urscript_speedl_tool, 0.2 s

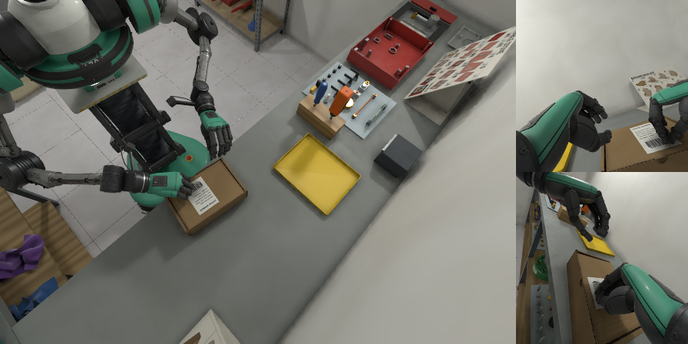R -196 769 258, 31 95 6, 95 -31 7, 0, tips 15 45 123, 21 54 126, 4 50 125, -12 51 121, -28 53 109. L -103 697 349, 11 60 -79, -50 72 48, 21, tips 15 -28 124, 21 -65 125, 4 -64 125, -12 -65 121, -27 -67 109. Base. Camera 1673, 5 92 38, 100 -6 0

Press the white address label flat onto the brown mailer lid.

speedl(in_tool([-0.001, 0.005, -0.020, 0.00, 0.00, 0.00]), a=5) # right
rq_move(255) # right
set_thumb([-0.001, -0.005, 0.002]) # right
set_index([0.000, 0.000, 0.000]) # right
set_middle([0.000, 0.000, 0.000]) # right
set_ring([0.000, 0.000, 0.000]) # right
set_little([0.000, 0.000, 0.000]) # right
speedl(in_tool([0.000, 0.000, 0.000, 0.00, 0.00, 0.00]), a=5) # left
rq_move(198) # left
set_thumb([0.000, 0.000, 0.000]) # left
set_index([0.000, 0.000, 0.000]) # left
set_middle([0.000, 0.000, 0.000]) # left
set_ring([0.000, 0.000, 0.000]) # left
set_little([0.000, 0.000, 0.000]) # left
set_base([0.000, 0.000, 0.00])
